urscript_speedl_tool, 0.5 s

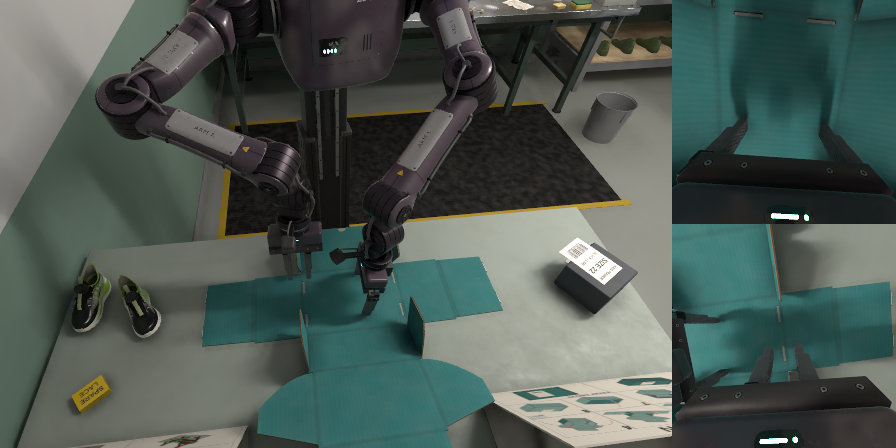R -87 741 505, 2 96 -26, -100 0 -8, 30. L 58 823 511, -15 99 -2, -12 0 99, 103. Base. Camera 839, -1 75 66, 100 1 0

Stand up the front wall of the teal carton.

speedl(in_tool([0.181, 0.003, -0.011, 0.01, 0.10, 0.00]), a=5) # right
rq_move(179) # right
speedl(in_tool([0.000, 0.000, 0.000, 0.00, 0.00, 0.00]), a=5) # left
rq_move(14) # left
set_base([0.000, 0.000, 0.000])
